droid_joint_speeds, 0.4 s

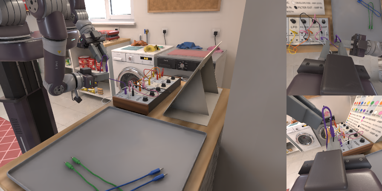R joints 21 44 74 81 -75 -89 -18, 354 -70 1023, 57 82 -10, 82 -57 -1, 2. L joints -43 15 35 131 10 -40 0, 339 -41 1095, 54 -36 -76, -55 -83 0, 30. Torso joints 882. Base. Camera 655 -825 1286, -16 89 -42, 99 16 -3

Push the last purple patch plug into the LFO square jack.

[0.00, 0.04, -0.05, 0.04, 0.00, -0.01, -0.03, 1.00, -0.02, 0.00, -0.01, -0.03, -0.02, 0.05, 0.02, 0.68, 0.001, 0.000, 0.000, 0.000]
